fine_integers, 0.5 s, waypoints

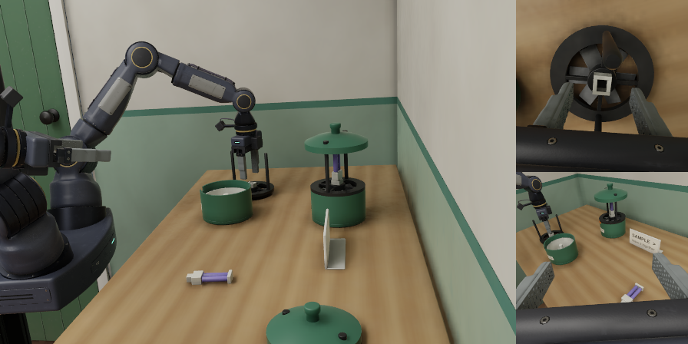R 285 -323 315, 73 64 -24, 66 -75 -2, 110. L 549 316 71, 0 0 -100, 48 87 0, 63. Camera 616 -1289 526, -2 96 -27, 100 0 -8
28516,-32256,31543,-20454,-7456,-15787,11000,54887,31618,7105,-7859,-30403,4,6253

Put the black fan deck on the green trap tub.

28493,-32254,31546,-20446,-7460,-15800,11000,54885,31603,3885,-7868,-30427,-9,6253
